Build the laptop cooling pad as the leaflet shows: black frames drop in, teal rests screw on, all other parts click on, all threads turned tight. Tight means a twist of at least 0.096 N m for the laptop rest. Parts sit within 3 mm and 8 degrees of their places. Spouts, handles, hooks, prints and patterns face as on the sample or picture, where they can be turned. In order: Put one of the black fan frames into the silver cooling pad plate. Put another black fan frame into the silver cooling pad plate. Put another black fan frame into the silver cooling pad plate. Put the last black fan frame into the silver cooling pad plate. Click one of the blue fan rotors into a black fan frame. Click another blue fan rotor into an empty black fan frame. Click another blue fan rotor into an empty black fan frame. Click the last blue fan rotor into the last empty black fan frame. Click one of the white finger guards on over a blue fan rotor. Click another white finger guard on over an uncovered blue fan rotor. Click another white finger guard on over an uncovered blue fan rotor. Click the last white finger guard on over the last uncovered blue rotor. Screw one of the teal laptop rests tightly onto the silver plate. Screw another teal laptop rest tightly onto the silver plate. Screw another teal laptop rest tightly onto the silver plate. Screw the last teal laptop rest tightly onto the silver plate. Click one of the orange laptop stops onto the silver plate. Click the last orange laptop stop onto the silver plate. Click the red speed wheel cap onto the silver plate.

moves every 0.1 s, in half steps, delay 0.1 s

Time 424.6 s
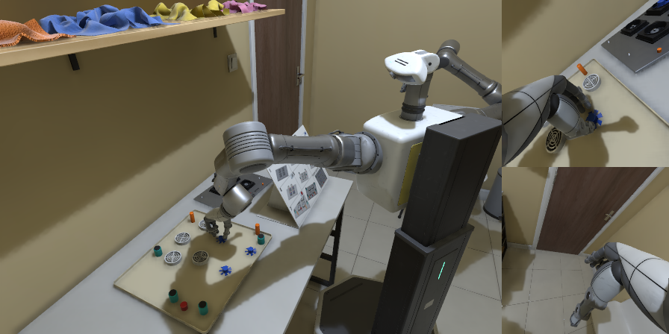C529 R697614623500600500455500589104t509490633i525612635m507613635r489613631e761615552 L463696472500600500586500449027t515471634i526427636m507428636r489457571e495576407

L502510498
L502506498
hold
hold
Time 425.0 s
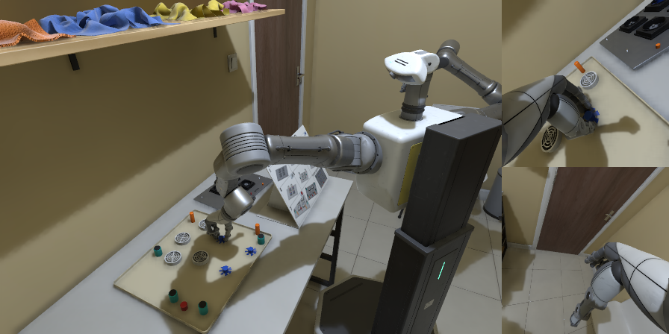C529 R697614623500600500455500589104t509490633i525612635m507613635r489613631e761615552 L463698472500600500586500449027t515471634i526427636m507428636r489457571e493578409

L500500498
hold
hold
hold
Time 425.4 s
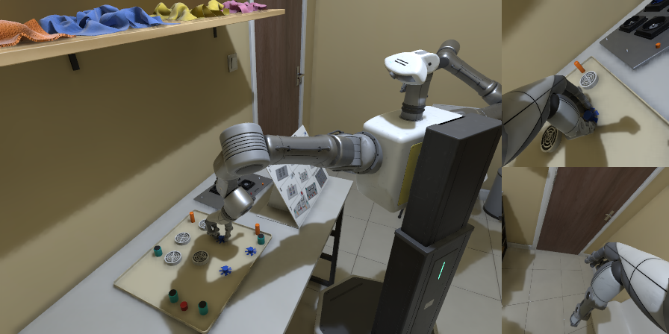C529 R697614623500600500455500589104t509490633i525612635m507613635r489613631e761615552 L463699472500600500586500449027t515471634i526427636m507428635r489457571e493578409

Lt501496500i500504500m500504500
L502500500502498500500t501495500i500505500m500505500
Li500506500m500505500
L502498498500500500500t501496500i500506500m500505500
Lt500499500i500502500m500501500
